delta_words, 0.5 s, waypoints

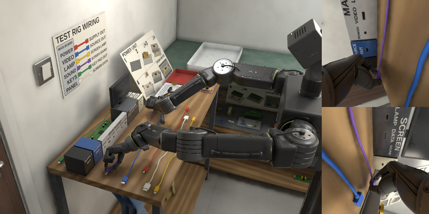R -23 828 1328, 23 64 73, -93 -7 35, 2, tips 12 28 105, 14 49 105, 5 37 56, -8 34 50, -18 34 45. L -193 829 884, -34 64 -69, 92 7 -39, 3, tips 12 -27 104, 13 -49 105, 5 -37 56, -8 -35 50, -18 -34 46. Base. Camera 851, 0 53 85, 100 -1 0

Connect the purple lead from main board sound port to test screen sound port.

R left 6 up 46 near 12 ccw 20 close 2t501509497i501491497m500500500r500501499l500500500 L right 14 up 47 away 41 tipnear 1 cw 20 close 3t501491498i501508498m500500500r500500500l500499499 B500500500
